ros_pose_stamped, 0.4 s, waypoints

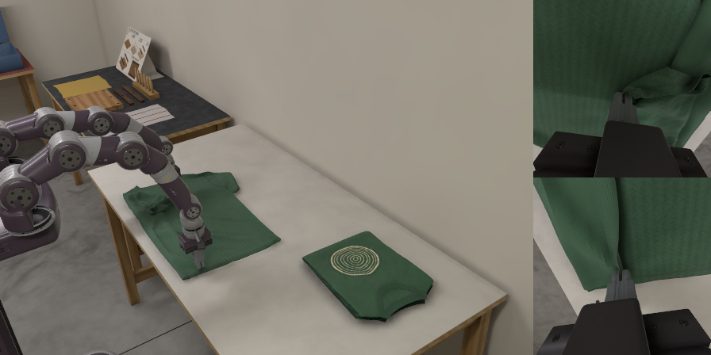R 502 -254 30, 1 0 -100, 100 0 1, 2. L 593 196 34, -2 0 -100, -100 0 2, 2. Base. Camera 16 -1573 1137, 43 75 -50, 85 -53 -6
right_pose: {position: {x: 0.5021, y: -0.2535, z: 0.0302}, orientation: {x: 0.707, y: 0.707, z: 0.004, w: 0.003}}
right_gripper: {position: 0.0025}
left_pose: {position: {x: 0.5929, y: 0.1961, z: 0.0338}, orientation: {x: 0.708, y: -0.706, z: -0.005, w: 0.005}}
left_gripper: {position: 0.0022}
base: {forward: 0.0000, left: 0.0000, turn_left: 0.000}

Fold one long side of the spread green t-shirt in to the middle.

right_pose: {position: {x: 0.4999, y: -0.2561, z: 0.0294}, orientation: {x: 0.707, y: 0.707, z: 0.003, w: 0.002}}
right_gripper: {position: 0.0000}
left_pose: {position: {x: 0.6112, y: 0.1972, z: 0.0338}, orientation: {x: 0.708, y: -0.706, z: -0.004, w: 0.004}}
left_gripper: {position: 0.0000}
base: {forward: 0.0001, left: 0.0000, turn_left: 0.000}
